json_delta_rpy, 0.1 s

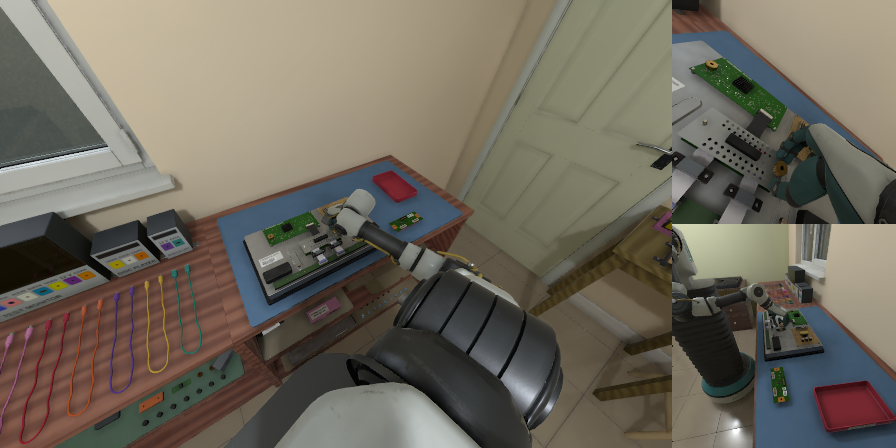R 442 -469 94, 0 0 -100, 97 -26 0, 28, tips 15 26 124, 24 69 125, 7 68 125, -10 40 66, -21 39 59. Base. Head -46 46. Camera 51 -63 713, 48 -50 -72, -72 -70 0

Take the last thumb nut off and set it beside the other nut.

{"arm": {"grip": 0.22, "thumb": {"thumb_x": 0.0, "thumb_y": -5.3, "thumb_z": 0.1}, "index": {"index_x": -0.9, "index_y": 6.2, "index_z": 0.1}, "middle": {"middle_x": 0.0, "middle_y": 5.6, "middle_z": 0.1}}}
